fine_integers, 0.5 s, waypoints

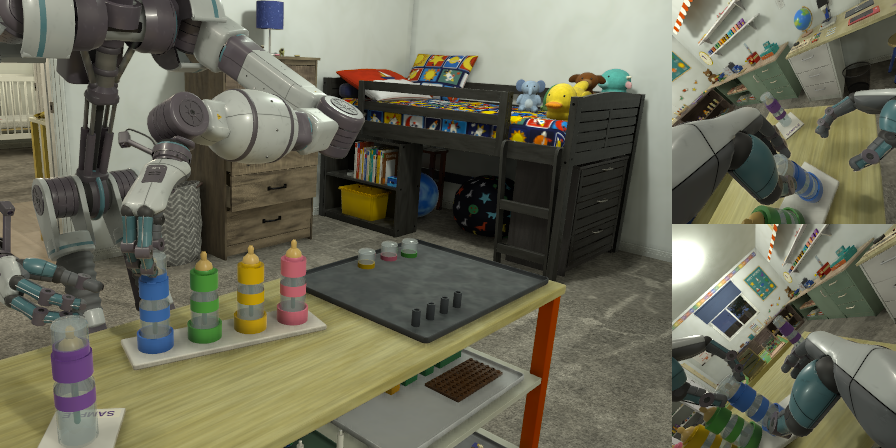R 496 -307 103, 65 72 -25, 74 -67 0, 73, tips 21 11 153, 30 105 155, 6 104 154. L 566 -224 167, 1 0 -100, -65 76 0, 32, tips 22 -30 153, 31 -80 154, 6 -85 154. Base. Camera 1442 -705 509, -66 70 -27, 72 69 4
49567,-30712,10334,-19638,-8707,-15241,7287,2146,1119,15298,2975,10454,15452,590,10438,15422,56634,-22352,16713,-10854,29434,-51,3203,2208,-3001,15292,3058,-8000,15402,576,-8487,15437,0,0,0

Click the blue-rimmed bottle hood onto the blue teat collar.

49561,-30686,10301,-19640,-8704,-15238,7293,2126,1084,15347,3001,10508,15451,592,10480,15422,56610,-22343,16635,-11000,29438,63,3475,2252,-2887,15259,3031,-8118,15404,594,-8629,15435,-6,0,-2
